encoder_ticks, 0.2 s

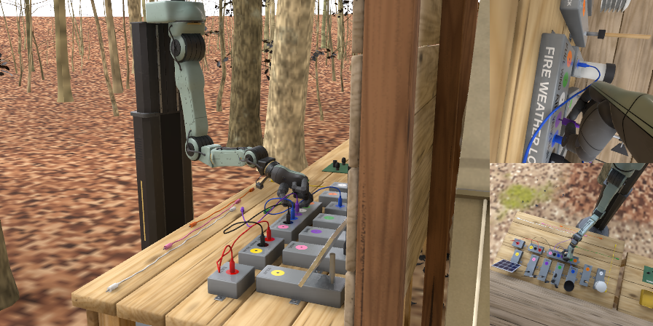R joints 3 2 96 7 -34 -77, 696 -45 73, 65 -55 -53, 64 76 -1, 2, tips 23 40 129, 25 67 131, 8 54 76, -13 52 67. Torso joints 688. Base. Camera 1784 -1373 625, -69 69 -23, 71 71 -2
2080,2074,3145,2126,1658,1171,2,23,40,129,25,67,131,8,54,76,-13,52,67,688,0,0,2048

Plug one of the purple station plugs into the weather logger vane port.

2101,2078,3143,2200,1645,1167,0,23,48,126,26,60,127,8,54,76,-13,51,68,688,0,0,2048
